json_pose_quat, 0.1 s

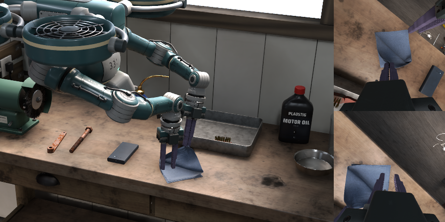R 311 41 921, -3 -2 -100, -79 -62 4, 25. L 332 182 940, -6 -30 -95, -78 -58 24, 2. Camera 831 -1494 1861, -30 86 -42, 94 34 2
{"right": {"position": [0.311, 0.041, 0.921], "rotation": [0.016, 0.899, -0.437, -0.010], "gripper": 0.025}, "left": {"position": [0.332, 0.182, 0.940], "rotation": [0.151, 0.889, -0.431, 0.038], "gripper": 0.002}}

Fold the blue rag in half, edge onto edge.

{"right": {"position": [0.313, 0.041, 0.912], "rotation": [0.015, 0.899, -0.437, -0.010]}, "left": {"gripper": 0.005}}
